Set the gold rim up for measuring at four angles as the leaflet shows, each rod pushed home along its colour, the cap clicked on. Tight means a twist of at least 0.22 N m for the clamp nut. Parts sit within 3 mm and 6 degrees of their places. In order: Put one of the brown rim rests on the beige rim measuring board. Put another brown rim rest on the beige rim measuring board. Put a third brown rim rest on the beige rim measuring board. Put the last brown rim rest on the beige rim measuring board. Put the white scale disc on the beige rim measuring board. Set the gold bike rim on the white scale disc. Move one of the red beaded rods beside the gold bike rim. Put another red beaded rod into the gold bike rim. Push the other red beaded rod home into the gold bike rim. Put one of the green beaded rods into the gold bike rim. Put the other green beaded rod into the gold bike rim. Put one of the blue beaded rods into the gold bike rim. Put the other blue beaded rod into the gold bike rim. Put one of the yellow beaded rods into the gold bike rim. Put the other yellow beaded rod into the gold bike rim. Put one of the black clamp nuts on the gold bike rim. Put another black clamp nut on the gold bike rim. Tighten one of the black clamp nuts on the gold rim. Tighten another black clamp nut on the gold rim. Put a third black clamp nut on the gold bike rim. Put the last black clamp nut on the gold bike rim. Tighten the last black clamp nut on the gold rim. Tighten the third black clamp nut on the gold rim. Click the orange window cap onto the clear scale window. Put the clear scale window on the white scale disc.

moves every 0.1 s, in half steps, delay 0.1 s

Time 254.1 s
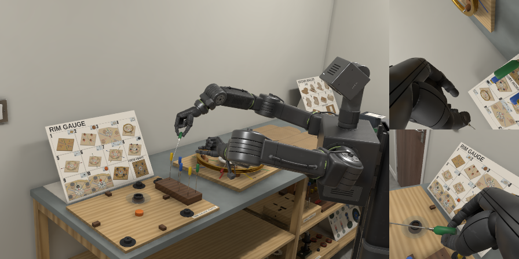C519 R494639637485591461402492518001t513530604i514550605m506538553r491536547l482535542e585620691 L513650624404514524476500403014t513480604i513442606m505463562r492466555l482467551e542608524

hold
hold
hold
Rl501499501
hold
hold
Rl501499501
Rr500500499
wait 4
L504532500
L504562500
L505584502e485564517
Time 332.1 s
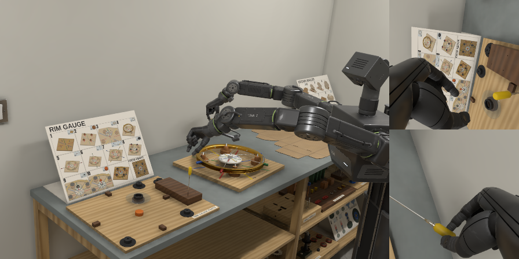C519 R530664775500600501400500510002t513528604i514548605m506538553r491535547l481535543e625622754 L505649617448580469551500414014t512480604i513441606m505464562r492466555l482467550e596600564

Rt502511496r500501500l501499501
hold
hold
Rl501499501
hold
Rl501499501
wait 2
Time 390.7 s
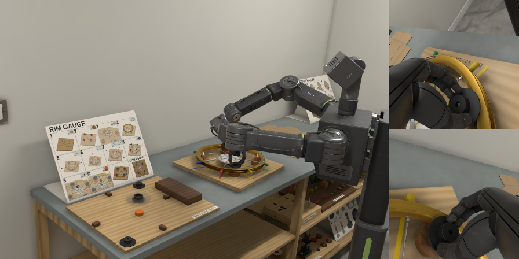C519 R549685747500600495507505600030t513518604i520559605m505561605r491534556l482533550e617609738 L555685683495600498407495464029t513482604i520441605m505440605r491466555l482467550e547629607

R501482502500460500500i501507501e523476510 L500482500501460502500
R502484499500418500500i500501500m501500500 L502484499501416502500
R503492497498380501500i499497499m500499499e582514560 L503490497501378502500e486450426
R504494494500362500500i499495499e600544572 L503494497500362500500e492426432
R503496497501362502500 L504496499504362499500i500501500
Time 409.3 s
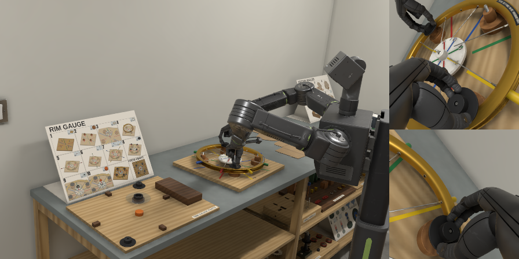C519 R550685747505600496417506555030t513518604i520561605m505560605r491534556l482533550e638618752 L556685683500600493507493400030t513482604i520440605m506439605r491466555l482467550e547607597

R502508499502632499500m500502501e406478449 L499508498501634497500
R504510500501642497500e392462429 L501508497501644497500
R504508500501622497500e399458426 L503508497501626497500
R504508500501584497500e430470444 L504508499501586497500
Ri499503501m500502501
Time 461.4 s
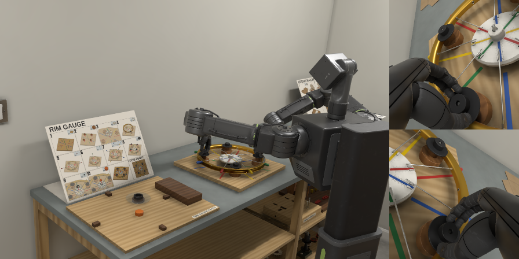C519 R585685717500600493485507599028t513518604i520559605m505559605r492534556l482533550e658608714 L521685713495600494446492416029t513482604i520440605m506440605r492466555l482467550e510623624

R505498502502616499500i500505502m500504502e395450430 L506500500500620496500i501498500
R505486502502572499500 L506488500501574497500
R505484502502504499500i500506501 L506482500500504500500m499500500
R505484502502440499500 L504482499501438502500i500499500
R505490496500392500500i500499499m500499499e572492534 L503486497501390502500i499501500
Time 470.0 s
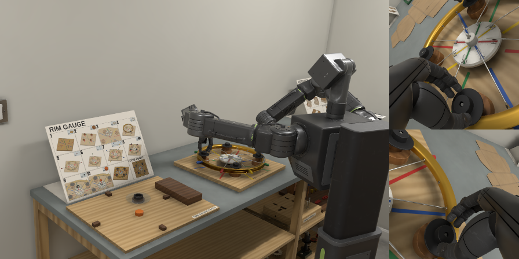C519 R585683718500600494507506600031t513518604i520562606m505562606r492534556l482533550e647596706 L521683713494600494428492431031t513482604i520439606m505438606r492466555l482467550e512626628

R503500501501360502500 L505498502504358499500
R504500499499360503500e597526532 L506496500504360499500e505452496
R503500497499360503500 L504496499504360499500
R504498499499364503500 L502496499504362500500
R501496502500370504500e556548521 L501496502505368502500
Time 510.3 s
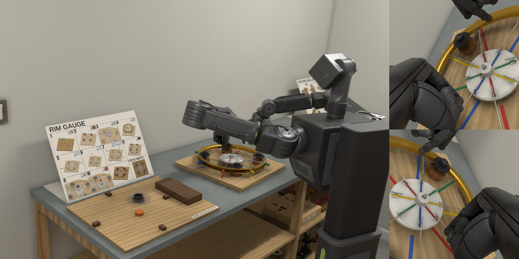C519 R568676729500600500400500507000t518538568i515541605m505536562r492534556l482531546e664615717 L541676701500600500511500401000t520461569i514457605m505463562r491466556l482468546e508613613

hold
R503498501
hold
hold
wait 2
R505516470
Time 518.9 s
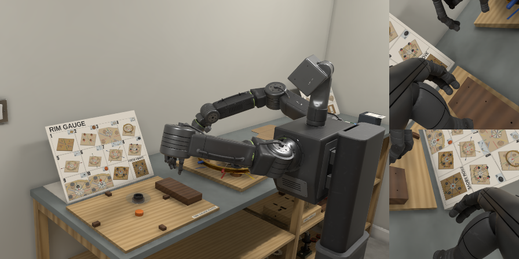C519 R494673670500600500400500496050t513508604i519571605m505571605r492534556l482533550e593609691 L489676630500600500551500414044t512488604i520432605m505432605r491466555l482468550e495613542

B490537573
B492533566
B493529557
B495523546
B496517534
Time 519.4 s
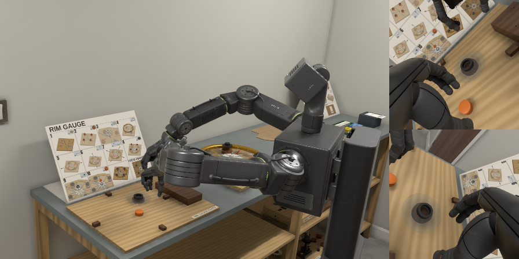C519 R470673622500600500404500472050t513508604i519571605m505571605r492534556l482533550e559609665 L474676582500600500569500428044t512488604i520432605m505432605r491466555l482468550e500613496

B498511522
hold
hold
hold
hold
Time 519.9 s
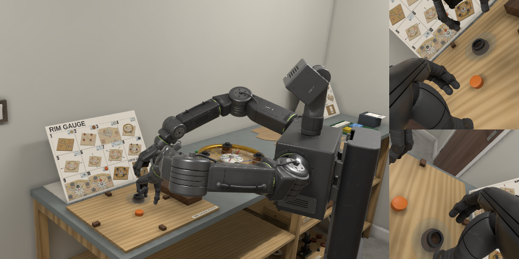C519 R466673612500600500406500467050t513508604i519571605m505571605r492534556l482533550e551609656 L472676572500600500573500432044t512488604i520432605m505432605r491466555l482468550e504613484

hold
R501500497500502500500 L499502503500502500500
R493514503500512500500 L481522529500516500500
R481530507500524500500e484520481 L460544561500530500500
R474542510500532500500e477532475 L444562585500544500500
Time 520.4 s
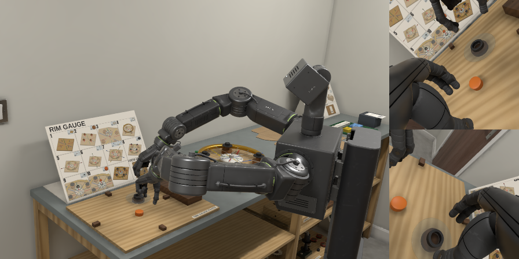C519 R465674611500600500405500470050t513508604i519571605m505571605r492534556l482533550e550609655 L471678574500600500570500429044t512488604i520432605m505432605r491466555l482468550e504613485

R470548510500536500500e473538470 L438566592501546502500
R467548509501538502500e474540467 L455550570501536502500
R471546507501536502500e475548469 L475526540
R480532504501528502500 L491508516
hold
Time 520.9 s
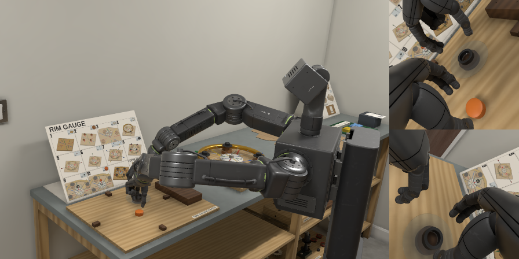C519 R459683613500600500400500494050t513508604i519571605m505571605r492534556l482533550e546615650 L462688587501600499552499414044t512489604i520432605m505432605r491466555l482468550e497617500

hold
hold
R503500501
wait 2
L504498500
hold
R504500500
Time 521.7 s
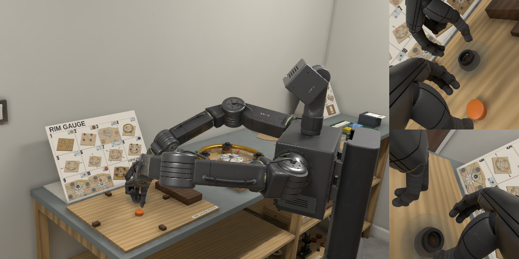C519 R458685613500600500400500498050t513508604i520571605m505571605r492534556l482533550e545618649 L461688588500600500551500414044t512489604i520432605m505432605r491466555l482468550e497618501

hold
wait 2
R503518503 L504518500
R501538504 L505538502
R501556504 L505556502
R501558502 L505558502
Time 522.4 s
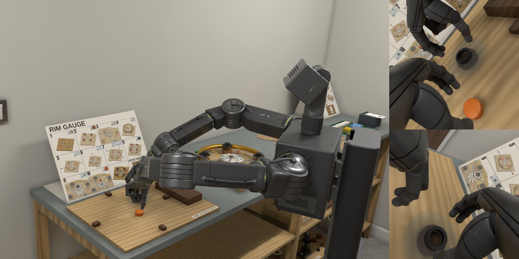C519 R458688614500600500400500499050t513508604i520571605m505571605r492534556l482533550e544619649 L462691588500600500551500414044t512489604i520432605m505432605r491466555l482468550e497619501

R503544501 L504542500
L504524500
hold
hold
hold
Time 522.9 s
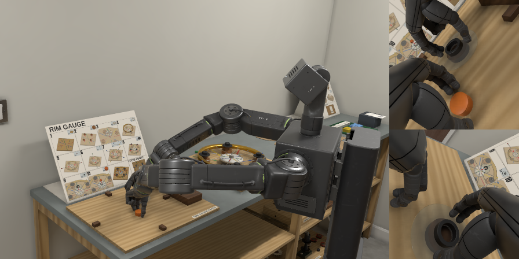C519 R457695614500600500400500498050t513508604i520571605m505571605r492534556l482533550e544624648 L462698588500600500551500414044t512489604i520432605m505432605r491466555l482468550e496623503

hold
Rt500505500i500495500m500495500 Lt500495500i500505500m500505500
hold
Rt500505500i500495500m500495500 Li500505500m500505500
Rt500504500i500495500m500495500 Lt500496500i500505500m500505500
Rt500504500i500495500m501495500 Li500505500m500505500
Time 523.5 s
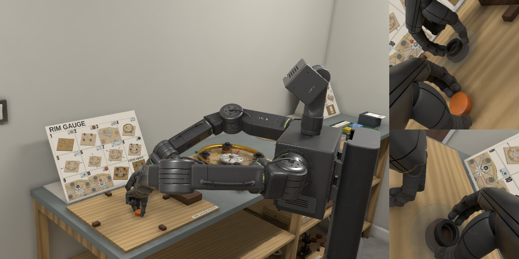C519 R457695614500600500400500498040t513513604i519565605m505565605r492534556l482533550e544624648 L462698588500600500551500414034t512484604i520437605m505438605r491466555l482468550e496623503

Rt500504500i500495500m501495500 Lt500496500i500505500m500505500
Rt500504500i500495500m500495500 Lt500496500i500505500m500505500
Rt500501500i500499500m500495500 Lt500496500i500505500m500505500
Ri500499500m500499500 Lt500498500i500501500m500501500
Rt500507499i500497499m500498499r500500499l501500499 Lt501492498i500503499m500503498r500500499l500499499
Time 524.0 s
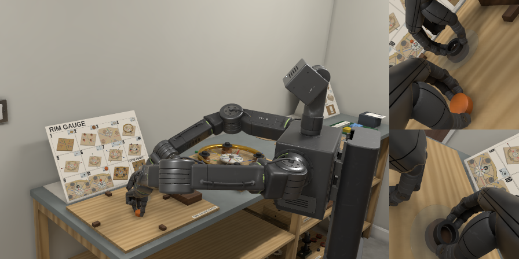C519 R457695614500600500400500498032t513515605i520561606m505559606r492534556l482533550e544624648 L462698588500600500551500414025t512482605i520444606m505444606r491466555l482468550e496623503

Rt501513497i500494498m500496498r500500497l501500498 Lt501486496i499505498m500505497r500500497l500500498
Rt500512498i500495499 Lt501485496i499507498m500507497
R504488500i499494499m500495499l501500498 L506484500t501485497i499508498m500507498l501500498
R505470502r500500498l500500498 L510460498500498500500t501486497r500500498l501499498e503478492
R509446505t501511498i499493499r500500498 L523432493501492502500m500507498r500500498e508460482
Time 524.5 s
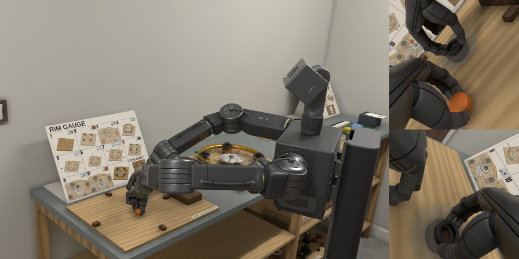C519 R457695614500600500400500498030t512517604i520560605m506559605r492534553l483533548e544624648 L462697588500600500551500414022t513479604i520444605m505444605r491466552l482467547e496623503

R514422509m499494498r500500498l500500498 L542408486500486500500r500500498l500500498
R522404511t502512498r500500498e518444523 L557392481500482500500
R525394514r500500498l500501498e523436525 L567384480500480500500r500500498l500500498
R522408513t502514497i499493498m500494498r500500498 L560400483500482500500
R516440509t501516497i499492498r500501498l500501498 L540434488
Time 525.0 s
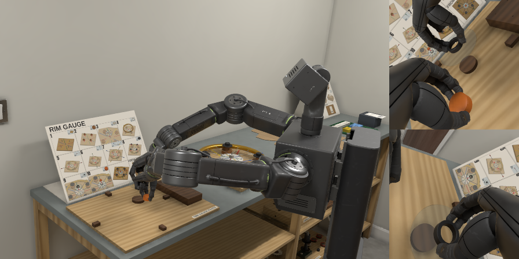C519 R460679616499600500400499498029t513517604i520560605m505558605r492533550l482534545e547615652 L470679585499600501560501420022t513479604i520444605m505444605r492466550l482467544e499614496

Lr500499498l500499499
R503490503r500501499
Rm500493498r500501499l500501499
hold
hold
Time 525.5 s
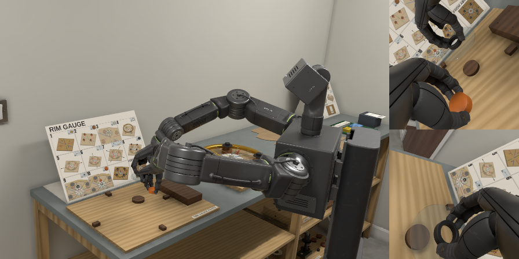C519 R461674616500600500400500498029t513517605i520559605m505558605r492535548l482535543e549611654 L473673584500600501563501422022t513479604i520444605m505444605r492465548l482466543e501610493

hold
Rr499501499 B500499499
B500495492
B499488480
L504498505498500501500 B497478464
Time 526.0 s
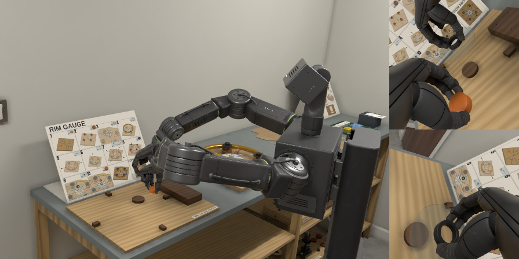C519 R462674619500600501400500500029t513517605i520559605m505558605r491536547l482535543e549611655 L474673586500600501561501421022t513479604i520444605m505444605r492465548l482466543e501610494

B496469450
B495462438
B494457429
B493454424
B493453422
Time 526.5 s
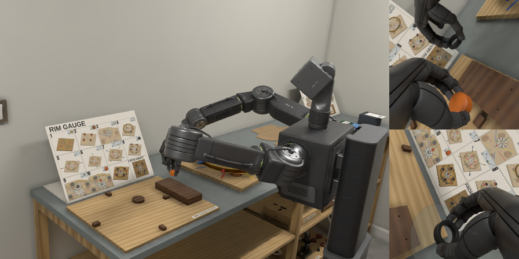C519 R488674663500600500402500520029t513517605i520559605m505558605r491536547l482535543e577611678 L493673628500600500544500410022t513479604i520444605m505444605r492465548l482466543e499610529

B493454424
B494457429
L504498499 B495462437
R500498496 B496469448
B497477462
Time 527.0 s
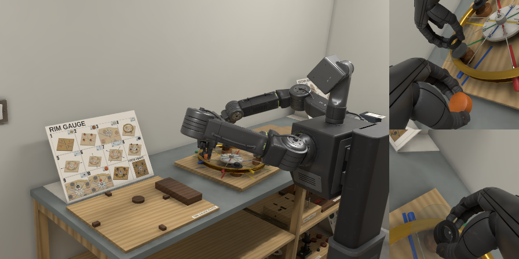C519 R530674708500600500410500544029t513517605i520559605m505558605r491536547l482535543e621611700 L526673673499600500521500402022t513479604i520444605m505444605r492465548l482466543e508610576

B498486477
hold
hold
hold
hold
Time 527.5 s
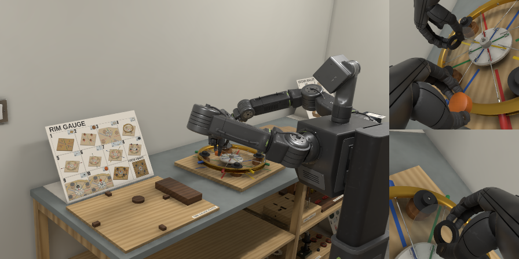C519 R540674715500600500413500549029t513517605i520559605m505558605r491536547l482535543e634611704 L535673681500600500515500401022t513479604i520444605m505444605r492465548l482466543e513610589

hold
hold
hold
hold
R534502499 L503498497
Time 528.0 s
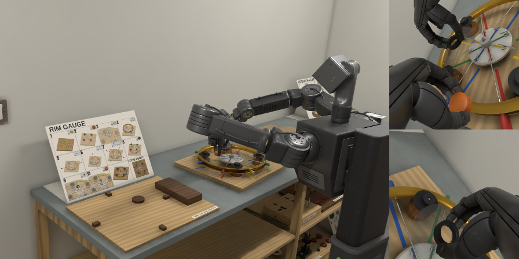C519 R540674716500600500413500549029t513517605i520559605m505558605r491536547l482535543e634611704 L535673681500600500515500401022t513479604i520444605m505444605r492465548l482466543e513610589

R565508502 L506496498500502500500
R586526504t500515496m501494498
R581540504 L506494500
R556538501
hold
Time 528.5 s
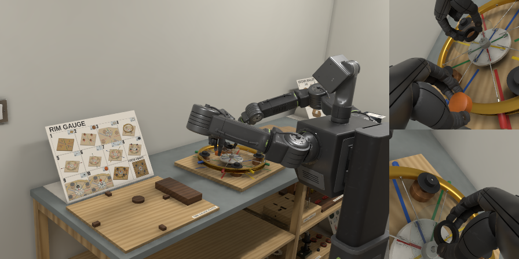C519 R552678716500600501413499549029t512517604i520559605m506559605r491536547l482535543e643610708 L535673681500600500514500401022t513479604i520444605m505444605r492465548l482466543e513610589

R513510499
hold
hold
Lt502486496r500499499l500499499
hold
R502504499497500499500
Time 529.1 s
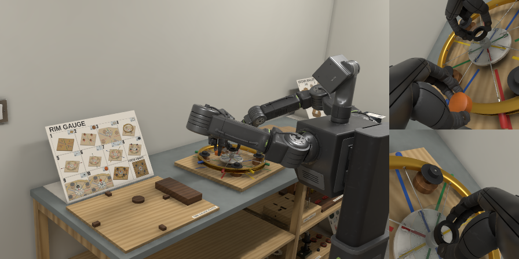C519 R554680716500600500413500549029t512517604i520559605m506559605r491536547l482535543e646611709 L535673681500600500514500401022t513479604i520444605m505444605r492465547l482465543e513610589

R501508497t503515497i498492498
R503512497
R504514499
R504514499e493506499
R504514499t501513497i500493498m499495498e493506499
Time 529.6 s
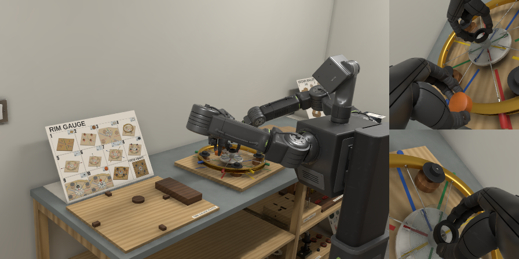C519 R554682716501600499413501549029t513517604i519560605m506559605r491536547l482535543e646612710 L535673681500600500514500401022t513479604i520444605m505444605r492464547l482465542e513610589

R502514499t501511498i500494499m499496499e493506499
R502514499
R502516499
R504516499t500511498i499493499m500495498
R504518499t500512498
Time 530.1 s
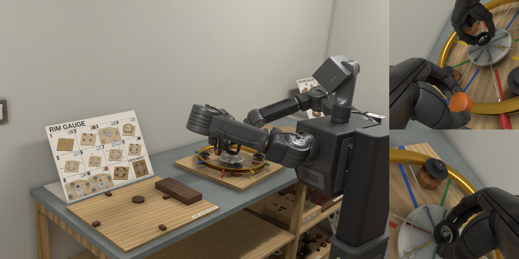C519 R554684716500600499413501549029t513517604i520560605m505559605r491536547l482535543e645613709 L535672681500600500514500401022t513479604i520444605m505444605r492464547l482465542e513610589

R502500499500500500500t501515497i499492498m500494498
hold
hold
hold
hold
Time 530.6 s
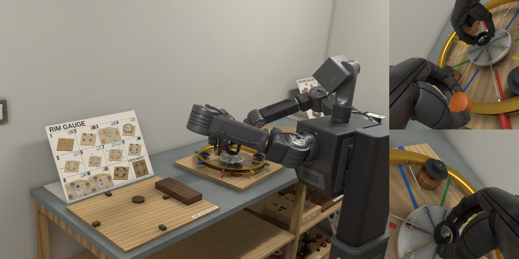C519 R554685716500600499413500549029t513517604i520559605m505558605r491536547l482535543e645613710 L535673681500600500514500401022t513479604i520444605m505444605r492464547l482465542e513610589

hold
R504500499
R504504499497500499500
R504508499
R504512500495500498500
R504518500495500498500
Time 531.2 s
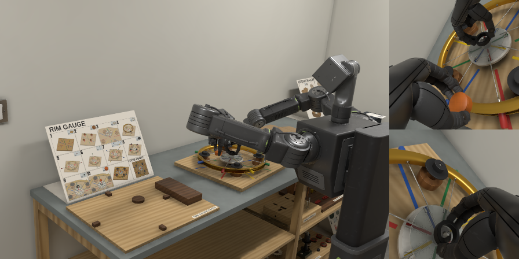C519 R554685716500600499413501549029t513517604i520559605m505558604r491536547l482535543e645613710 L535672681500600500514500401022t513479604i520444605m505444605r492464547l482465542e513610589

R504522500495500498500
hold
R504500499502500499500
hold
hold
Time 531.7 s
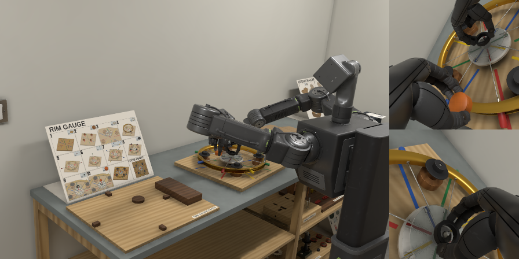C519 R554685716500600497413501549029t513517604i520560605m505558604r491536547l482535543e645614710 L535673681500600500514500401022t513479604i520444605m505444605r492464547l482465542e513610589

hold
R504500499
hold
R504502499502500499500
R504504499
hold
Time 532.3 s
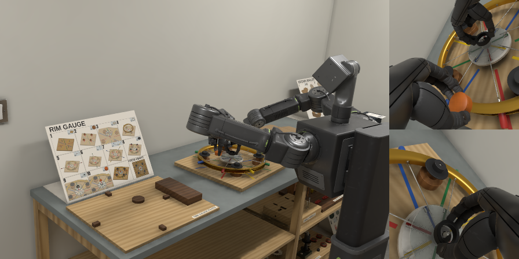C519 R554684716500600498413501549029t513517604i520560605m505558605r491536547l482535543e645614710 L535673681500600500514500401022t513479604i520444605m505444605r492464547l482465542e513610589

hold
R504504499
R504502499
R504500500
hold
R503500497
R502498495
R501500497
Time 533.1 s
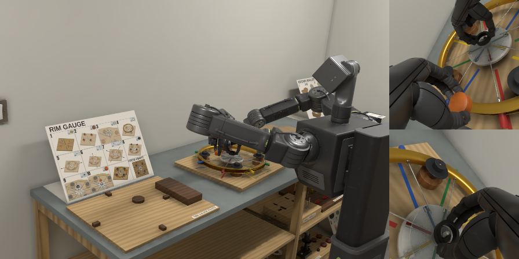C519 R554684716501600499413501549029t513517604i520560605m505558605r491536547l482535543e645614710 L535673681500600500514500401022t513479604i520444605m505444605r492464547l482465542e513610589

R499502498
R501504497
R501504497
hold
R500504500
R500502500 Lt500486496i499508498m500506498
R500500500
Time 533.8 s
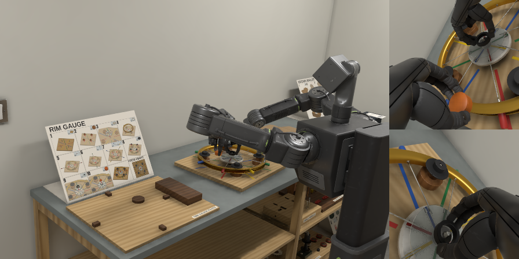C519 R554685716500600499413501549029t513517604i520560605m505558604r491536547l482535543e645614710 L535672681500600500514500401022t513479604i520444605m505444605r492464547l482465542e513610589

R501500502
R501498502
R503498503
R504498500m500493498
R503502497
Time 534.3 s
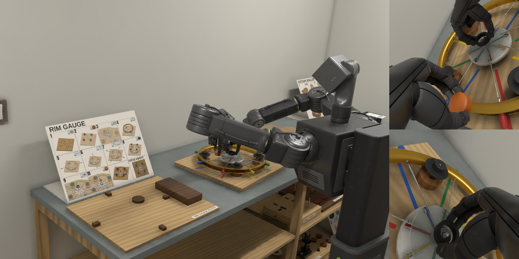C519 R553685717501600499413501549029t513517604i520560605m505558605r491536547l482535543e645614710 L535673681500600500514500401022t512479604i520444605m505444605r492464547l482465542e513610589

R503504497
R501508497
R502508499
R502508499 Lt502486497i498508498
R502506499
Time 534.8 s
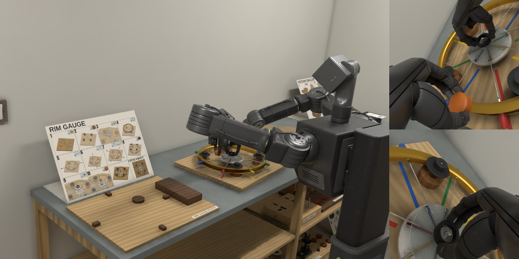C519 R554686716501600499413501549029t513517604i520560605m505558605r491536547l482535543e645615710 L535673681500600500514500401022t512479604i520444605m505444605r492464547l482465542e513610589

R501506497
R503506497499500498500
R503506497
R504506499
R502506499499500498500
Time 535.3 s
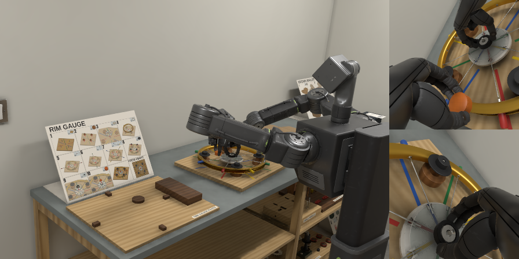C519 R554687716501600499413502549029t513517604i520560605m505558605r491536547l482535543e644615710 L535673681500600500514500401022t512479604i519444605m505444605r492464547l482465542e513610589

R502508499
R502508499499500498500
R502510499
hold
R504510499
R504508499498500501500
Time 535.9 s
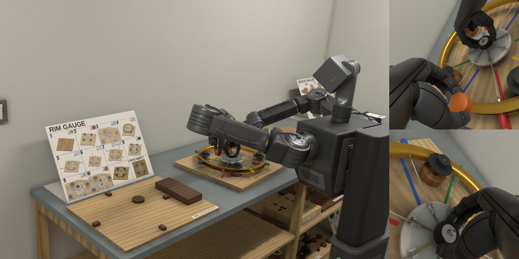C519 R553688716502600498413502549029t513517605i520559605m505558605r491536547l482535543e644616710 L535672681500600500514500401022t512479604i519444605m505444605r492464547l482465542e513610589

R504508499499500503500
R504506499
R504506499500500504500
R502500499500500500500
hold
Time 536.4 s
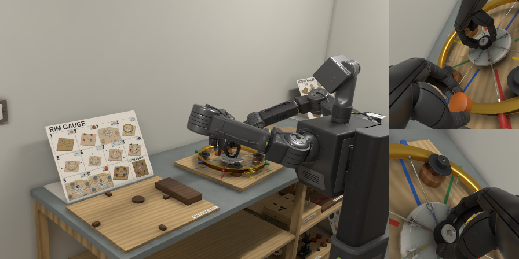C519 R554688716500600498413501549029t513517605i520559605m505558605r491536547l482535543e645616710 L535673681500600500514500401022t512479604i519444605m505444605r492464547l482465542e513610589

hold
hold
R502500499 Lt503486496
hold
Rt500508499i500496500m500496499
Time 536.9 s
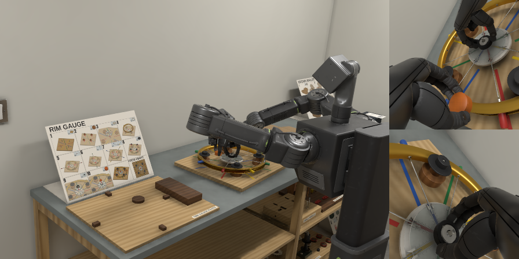C519 R553688716500600498413501549029t513517605i520559605m505558605r491536547l482535543e645616710 L535673681500600500514500401022t513479604i519444605m505444605r492464547l482465542e513610589

Rt499500500i500499500m500499500
Rt500499500i500501500m500501500
Rt500499500i500502500m500502500
Rt500499500i500503500m500503500
Rt500498500i500504500m500503500 Lt500486496
Rt500492500i500510500m500511500r500500502l500498502
Rt500493500i500512500m500513500r500499503l500499502
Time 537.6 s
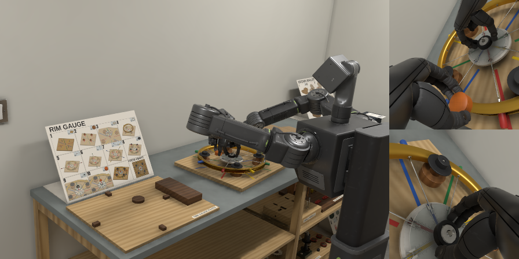C519 R553688716500600498413501549036t513513605i520563605m505561605r491536547l482535543e644616710 L535673681500600500514500401022t513479604i519444605m505444605r492464547l482465542e513610589

Ri500512500m500513500r500499506l501498505
Rt500499500i500508500m500509500r500499505l500500503
R506482498i500500501r500500503l500500502
R510452498t500502500i500498500r500499503l500500503
R530424499t500508499i500495500m500495500r500499501l501499502
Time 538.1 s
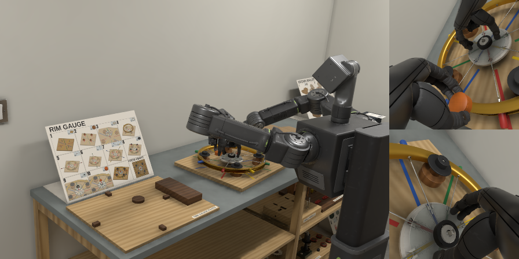C519 R554687716500600498413501549055t513508605i520575606m505576605r491534553l481534548e645616710 L535673681500600500514500401022t513479604i519444605m505444605r492464547l482465542e513610589

R562412499500502500500t500514499i500493500m500491500r500500498l501500499e564446509
R593414495500504500500t500498500i500498500m500498501r500500501l501500501e591442511 L513502516500498500500
R613418496t500495501i500499500m500500501l500500501 L531508550500494500500
R621420497502504499500t500491500i500501500m500500501r500500502 L546516583500490500500
R624422498501504497500t500496500m500499500 L559520604500488500500
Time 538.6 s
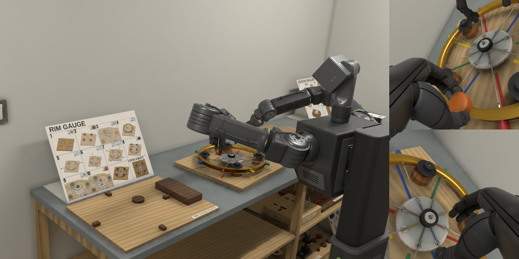C519 R567671716500600499414500550047t513511605i520570605m505572606r491534555l482533550e658607712 L537673685500600500516500401022t513479604i519444605m505444605r492464547l482465542e513610592

R624424498501504497500 L562522611500488500500e545512624
R623422496499504498500 L564522612503488501500e557512626
R623422496499504498500 L563522610503488501500
R624422493499504498500e628490470 L563520610503488501500
R604434495 L552518593502490499500
